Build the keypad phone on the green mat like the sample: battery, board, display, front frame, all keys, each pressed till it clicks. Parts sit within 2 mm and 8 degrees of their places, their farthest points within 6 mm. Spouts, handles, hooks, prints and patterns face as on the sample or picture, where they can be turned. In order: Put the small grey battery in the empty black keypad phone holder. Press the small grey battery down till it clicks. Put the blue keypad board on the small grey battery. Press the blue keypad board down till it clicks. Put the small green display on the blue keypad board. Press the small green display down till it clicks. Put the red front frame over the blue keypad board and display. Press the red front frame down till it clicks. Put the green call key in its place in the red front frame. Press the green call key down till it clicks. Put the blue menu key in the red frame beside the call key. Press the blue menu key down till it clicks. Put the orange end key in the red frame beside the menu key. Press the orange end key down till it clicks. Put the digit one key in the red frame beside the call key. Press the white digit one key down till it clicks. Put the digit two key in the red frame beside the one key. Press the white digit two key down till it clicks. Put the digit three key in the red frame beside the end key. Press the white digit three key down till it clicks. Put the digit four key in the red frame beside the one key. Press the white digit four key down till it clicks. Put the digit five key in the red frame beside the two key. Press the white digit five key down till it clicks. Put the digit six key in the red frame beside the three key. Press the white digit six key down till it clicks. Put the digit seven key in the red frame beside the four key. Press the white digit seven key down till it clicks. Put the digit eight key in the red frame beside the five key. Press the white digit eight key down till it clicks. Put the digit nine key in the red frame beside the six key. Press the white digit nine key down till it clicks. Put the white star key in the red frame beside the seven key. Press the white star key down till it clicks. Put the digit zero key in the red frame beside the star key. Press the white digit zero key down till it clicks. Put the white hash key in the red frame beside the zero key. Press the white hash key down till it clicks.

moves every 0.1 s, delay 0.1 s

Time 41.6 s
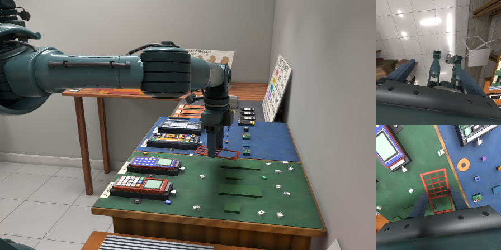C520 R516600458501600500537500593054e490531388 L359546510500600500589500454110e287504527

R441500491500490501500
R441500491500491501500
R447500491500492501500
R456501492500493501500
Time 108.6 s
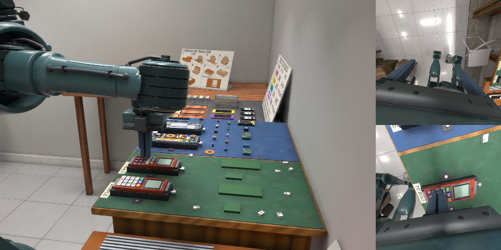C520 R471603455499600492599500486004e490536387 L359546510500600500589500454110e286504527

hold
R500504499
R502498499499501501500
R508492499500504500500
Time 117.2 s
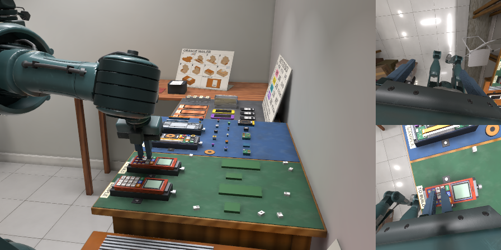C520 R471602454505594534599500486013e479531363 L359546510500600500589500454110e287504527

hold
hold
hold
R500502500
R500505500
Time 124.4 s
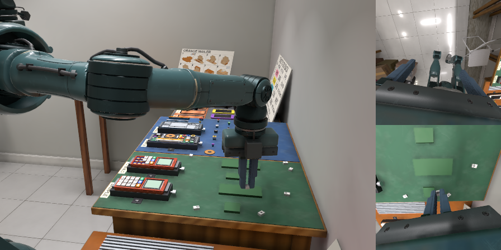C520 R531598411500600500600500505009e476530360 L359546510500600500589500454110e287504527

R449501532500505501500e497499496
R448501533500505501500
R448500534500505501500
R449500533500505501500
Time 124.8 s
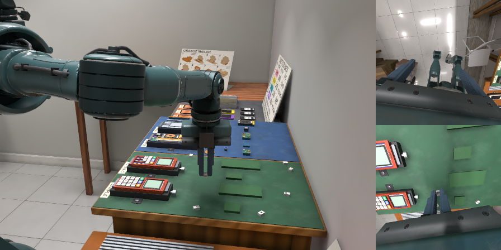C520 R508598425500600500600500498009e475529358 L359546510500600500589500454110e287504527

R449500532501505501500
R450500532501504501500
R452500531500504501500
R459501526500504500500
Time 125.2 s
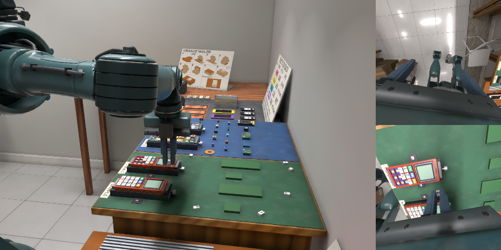C520 R486598439500600500600500491009e480530364 L359546510500600500589500454110e287504527

R468501520500504500500
R480503512
R490505506
R496504503
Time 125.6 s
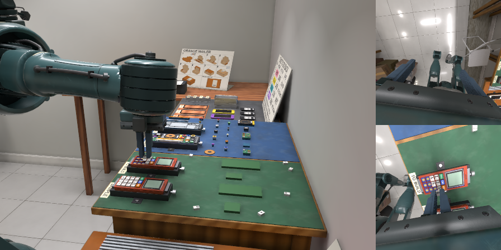C520 R471599448500600500599500486009e485533374 L359546510500600500589500454110e287504527

R499503501
hold
R501501500
hold
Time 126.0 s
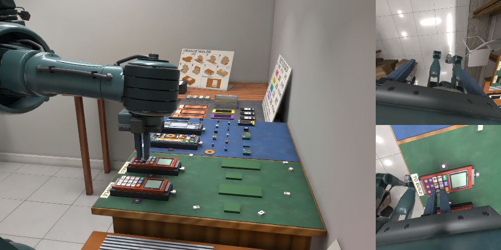C520 R470600448500600500599500486009e486534375 L359546510500600500589500454110e287504527

hold
hold
R499502500
R499504500500501500500
R499505500
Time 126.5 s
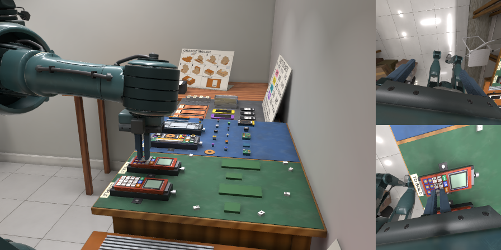C520 R470601448500600500599500486009e486534375 L359546510500600500589500454110e287504527

R500504500
R500503500
R500503500500500500505
hold
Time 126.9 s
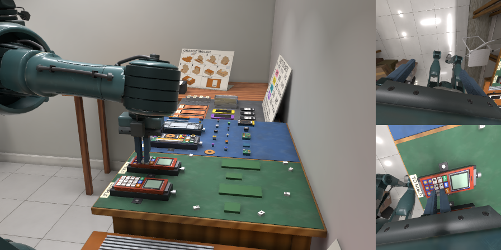C520 R470602448500600500599500486009e486534376 L359546510500600500589500454110e287504527

hold
hold
hold
R500498500
R500496500500500500493
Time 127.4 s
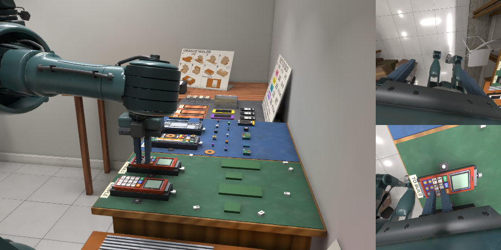C520 R470603448500600500599500485014e486534376 L359546510500600500589500454110e287504527

hold
hold
hold
hold
R500502500
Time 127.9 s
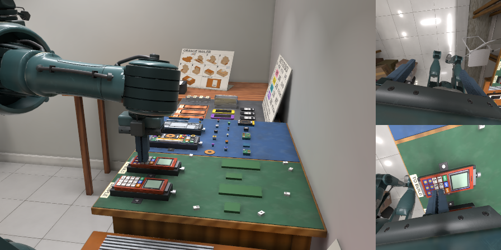C520 R470602448500600500599500486003e486534375 L359546510500600500589500454110e287504527

R500505499
R500507499
R500509499
R500511499
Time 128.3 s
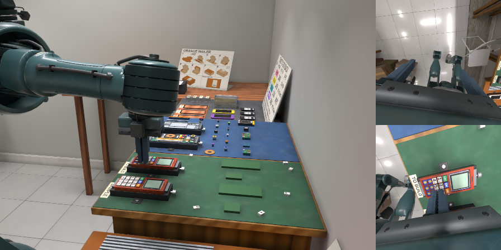C520 R470603448500600500599500485003e486534375 L359546510500600500589500454110e287504527

R500511499
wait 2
R500505499
R500499500
R505493503
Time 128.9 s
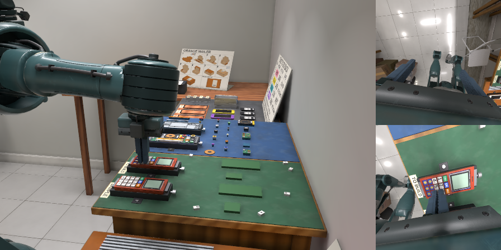C520 R470603448500600500599500485003e486534375 L359546510500600500589500454110e286504527

R511488508500500500515
R522492516
R534498524500499500500
R544501530e510504526
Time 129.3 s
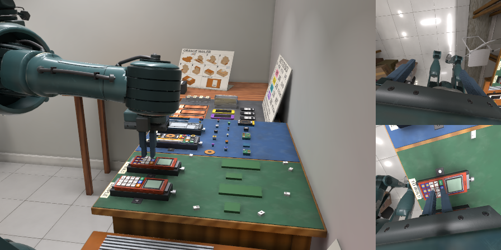C520 R475600452500600500599500485018e487535378 L359546510500600500589500454110e287504527

R549502534e511502531
R546507533501499499500e508506532
R539512528e506509528
R527513519e504506523
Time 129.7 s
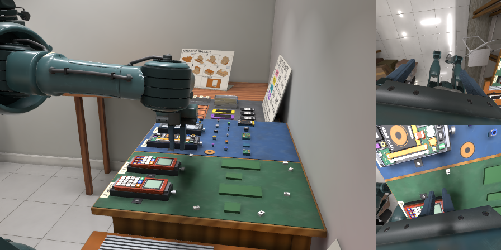C520 R494601466499600500599501487018e491537391 L359546510500600500589500454110e287504527

R517510511
R508506505
R502504501
R500502500
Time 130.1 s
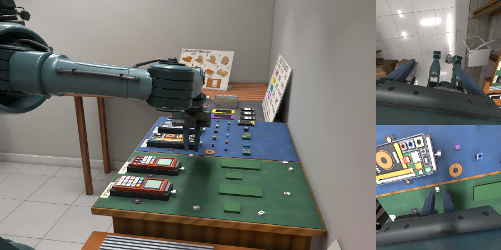C520 R503605472500600500599500487018e492539398 L359546510500600500589500454110e287504527

R500501500
R500501500
hold
hold
hold
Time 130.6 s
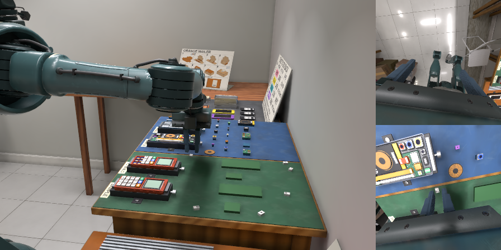C520 R503606472500600501599500487018e492539398 L359546510500600500589500454110e287504527

R499502500
R499505501
R499507502
R499507502
R499505501
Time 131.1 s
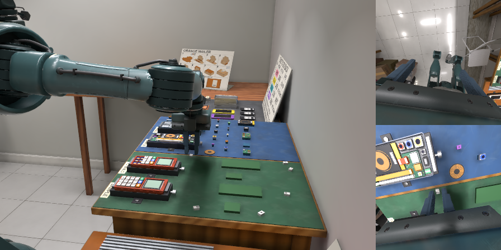C520 R502608472500600501599500487018e492540398 L359546510500600500589500454110e287504527

R499503500
R500502500
hold
hold
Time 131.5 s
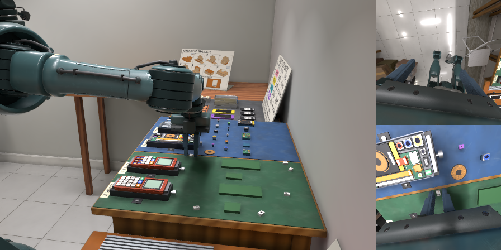C520 R502609473500600501599500487018e492540399 L359546510500600500589500454110e287504527

R500500500500501500490
hold
hold
hold
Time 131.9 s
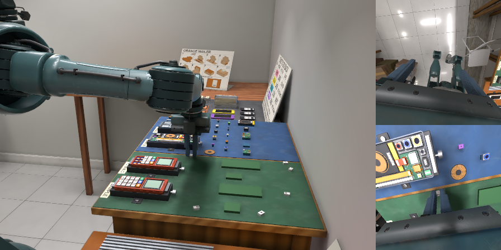C520 R502609473500600501599500486009e492540399 L359546510500600500589500454110e287504527

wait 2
R499493500500497500500
R497486499500493500500
R494479497500484500500
R491476495499475500500
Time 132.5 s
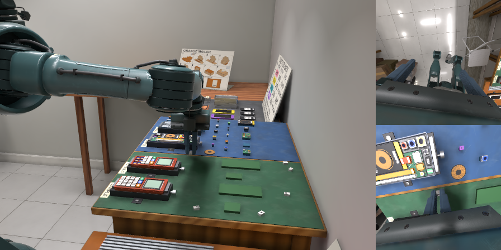C520 R502606473500600501600500491009e492539398 L359546510500600500589500454110e287504527

R487481494499465500500
R484490493500457500500
R483497492500454500500
R482500491500453500500
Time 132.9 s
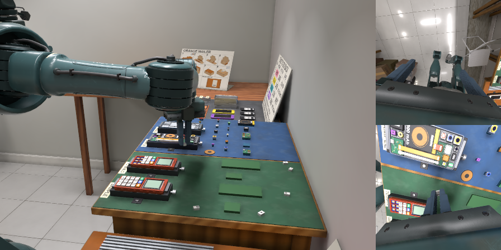C520 R496599470500600500591500541009e492537394 L359546510500600500589500454110e287504527

R482500491500452501500
R482500491499452501500
R482500492499452500500
R482500492500453500500
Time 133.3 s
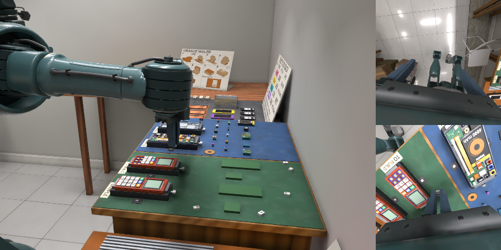C520 R489598466500600501550500587009e491537390 L359546510500600500589500454110e287504527

R482500491500453500500
R482500491500452500500
R483500492500453500500e500494494
R482500492500452500500e499494495
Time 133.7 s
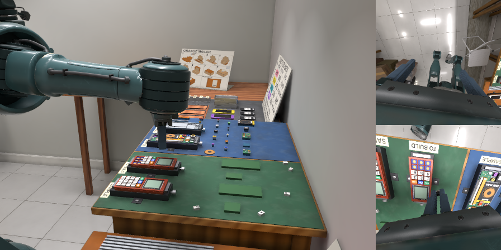C520 R481598462500600500480500598009e490537387 L359546510500600500589500454110e287504527

R482500492500453500500e498499495
R483500491500454501500
R485500492499458501500
R487501494499465500500
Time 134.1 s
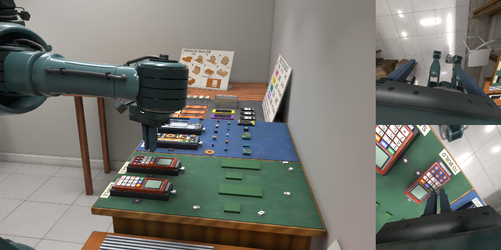C520 R473598458500600501415499553009e489535384 L359546510500600500589500454110e287504527

R491503496500475500500
R495505497500485500500
R497505499500493500500
R499503500
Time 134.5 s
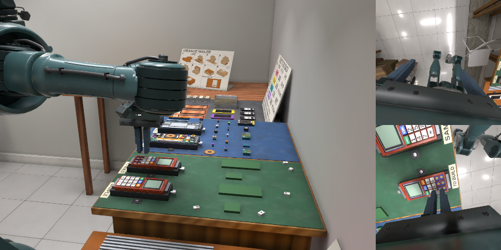C520 R469600456500600500401500515009e489536384 L359546510500600500589500454110e287504527

hold
R500501500
R500501500
hold
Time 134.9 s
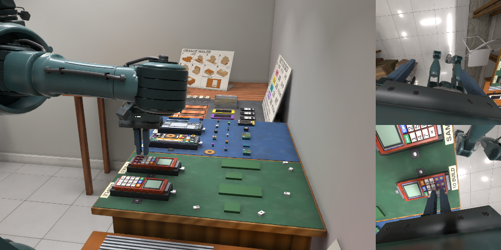C520 R468600456500600500401500514009e489536384 L359546510500600500589500454110e287504527

hold
R499501500
R498503501
R498504501500501500500
R499504500
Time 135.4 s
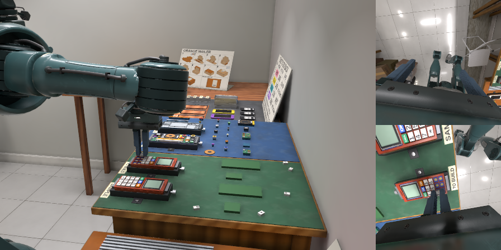C520 R468601456500600500401500514009e489536384 L359546510500600500589500454110e287504527

R500503500
R500502500500500500504
hold
hold
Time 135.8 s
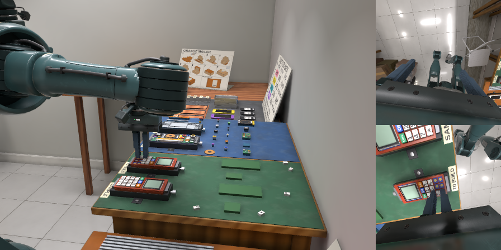C520 R468603456500600500401500515013e489536385 L359546510500600500589500454110e287504527

hold
hold
R500498500
R500496500500500500494
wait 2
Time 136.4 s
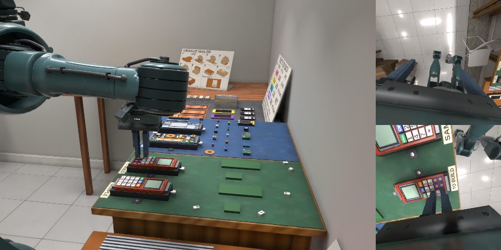C520 R468602456500600500401500515013e489536384 L359546510500600500589500454110e287504527

hold
hold
R500502500
R501505500
R501507499
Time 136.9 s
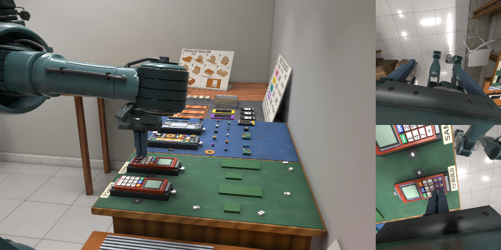C520 R468602456500600500401500515004e489536384 L359546510500600500589500454110e287504527

R501508499
R501510499
R500511499
hold
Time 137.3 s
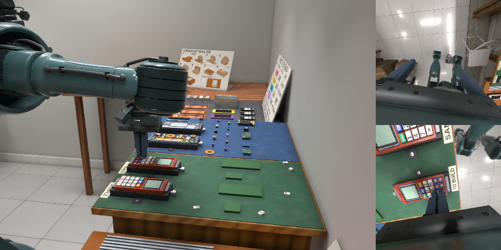C520 R468603456500600500401500515004e489536384 L359546510500600500589500454110e287504527

hold
R501504499
R501499498500501501500
R503493495500506500500
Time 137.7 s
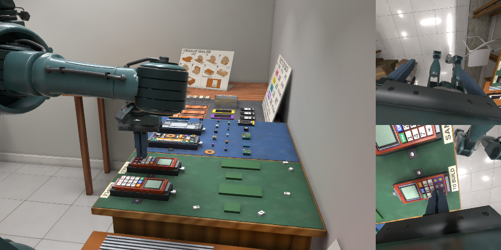C520 R468603456500600500401500515004e489537385 L359546510500600500589500454110e287504527

R506488491500513500518
R510491485500523500500
R515497480500532500500
R518500475500539500500
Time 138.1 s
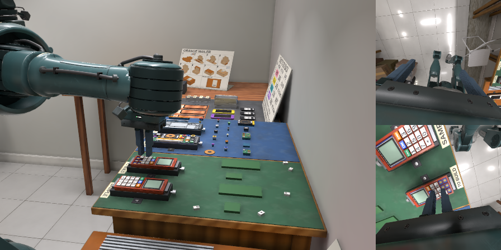C520 R472599451500600500409500540018e487535379 L359546510500600500589500454110e287504527

R520500472500544500500
R520500471500546500500
R520500471500545500500
R521501471500546500500e482495475
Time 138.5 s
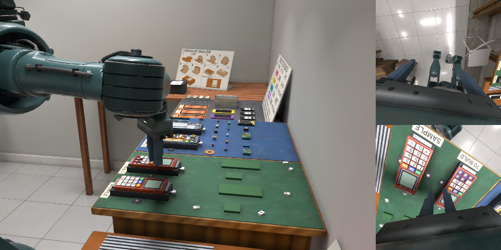C520 R481599439500600500453500589022e481531366 L359546510500600500589500454110e287504527

R521501471500545500500e481498476
R520500471500545500500
R520500471500545501500
R521500471500546500500
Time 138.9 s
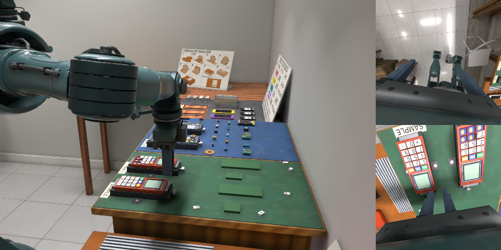C520 R489600427500600500512500599022e473529355 L359546510500600500589500454110e287504527

R521501470499546500500e484498485
R521501471499545500500e485500486
R520502472500544500500e487498489
R517508475500539500500e491497493
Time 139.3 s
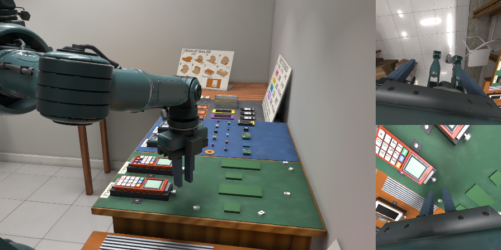C520 R498600414500600500573500568022e466527348 L359546510500600500589500454110e287504527

R515513479500533500500e495499496
R511513485499523500500
R506509491500514499500
R502506496500506499500
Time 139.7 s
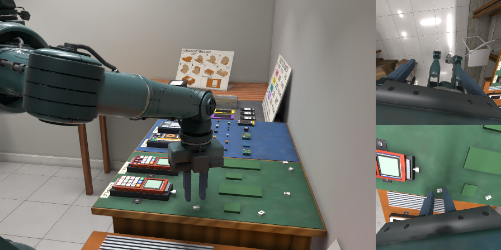C520 R505605405499600500597501522022e463527346 L359546510500600500589500454110e287503527

R501503499
R500502501
hold
hold
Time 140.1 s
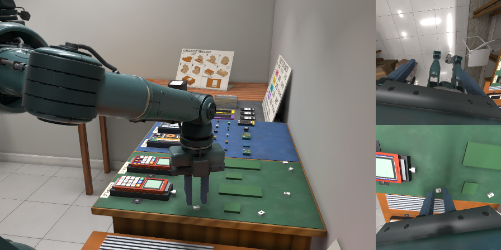C520 R506606404500600500598500519022e463527346 L359546510500600500589500454110e286504527

hold
R500503500500501500500
R500505500
R500506500500501500500
R500506500
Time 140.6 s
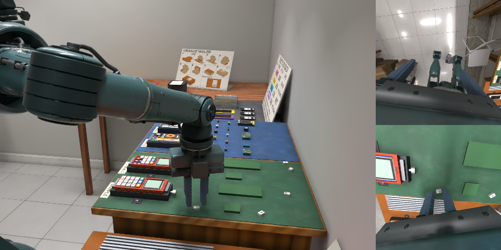C520 R505607404500600500598500518022e463527347 L359546510500600500589500454110e286504527

R500505500500501500500
R500504500
hold
hold
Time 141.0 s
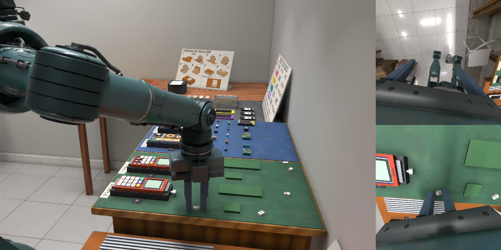C520 R505609404500600500599500517022e464527347 L359546510500600500589500454110e287503527

R500500500500500500488
hold
hold
hold
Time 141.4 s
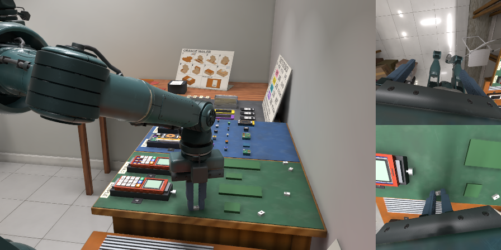C520 R505610404500600500599500517013e464527347 L359546510500600500589500454110e287503527

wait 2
R499493502500499500500
R497485505500496500500
R490478513500490500500
R482474523500483500500e502503502
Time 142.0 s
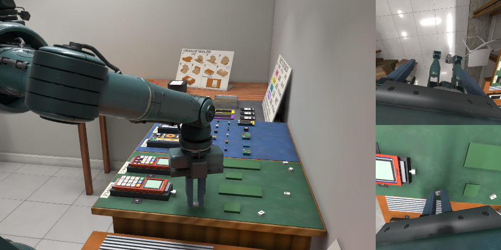C520 R505606405500600500598500520013e464526347 L359546510500600500589500454110e287503527

R473482535500474500500e510505508
R466492544500467500500e519504516
R463498549500464501500e527507524
R461499551500462501500
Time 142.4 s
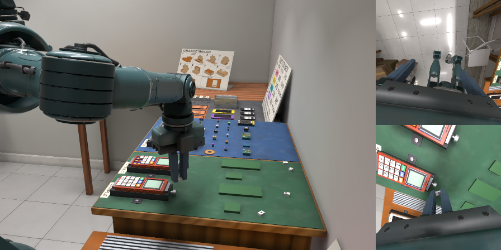C520 R496599417500600500588500548013e468527350 L359546510500600500589500454110e287504527

R461500551500462500500
R462501549500463500500
R467500542501469500500
R473500534501475500500
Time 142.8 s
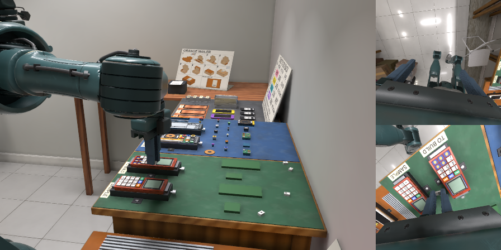C520 R476598442500600500541500591013e482532367 L359546510500600500589500454110e287503527

R483503522500484501500
R491506512500491501500
R497505504
hold
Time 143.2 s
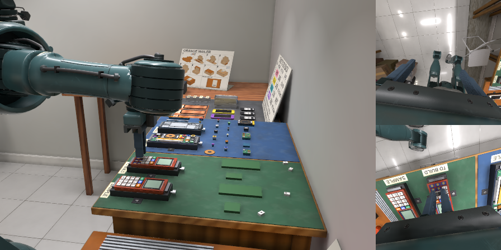C520 R468600452500600500515500599013e488535380 L359546510500600500589500454110e287503527

R500501500
hold
R500501500
hold
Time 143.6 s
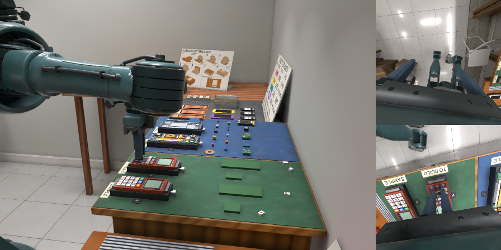C520 R467600453500600500514500599013e488535380 L359546510500600500589500454110e287504527

hold
R500501500
R500503500
R500504500
R500504500
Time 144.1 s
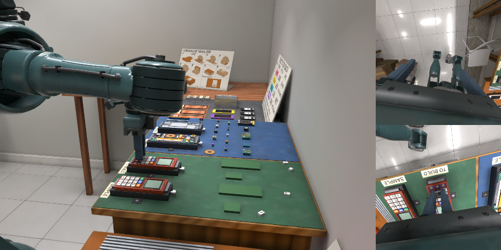C520 R467601453500600500514500599013e488535380 L359546510500600500589500454110e286504527

R500503500
R500502500500500500505
R500501500
hold
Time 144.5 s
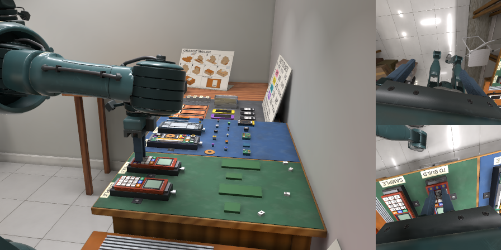C520 R467603453499600500514500599018e488535381 L359546510500600500589500454110e286504527

R500498500
R500496500500500500490
hold
hold
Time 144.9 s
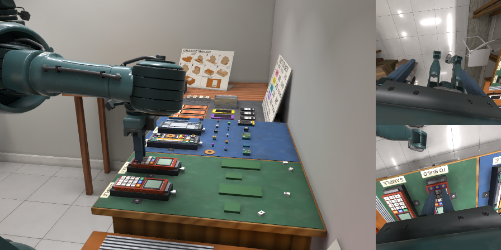C520 R467602453500600500515500599012e488535380 L359546510500600500589500454110e287504527

hold
hold
R500503500
R500505499
R500507499
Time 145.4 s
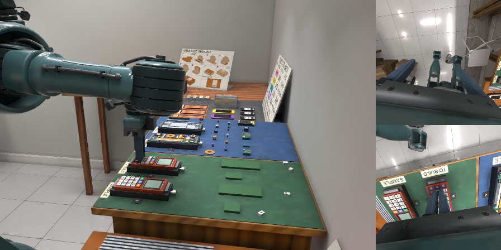C520 R467602453499600500515500599005e488535380 L359546510500600500589500454110e287504527

R501508499
R501509499
R501511499
hold
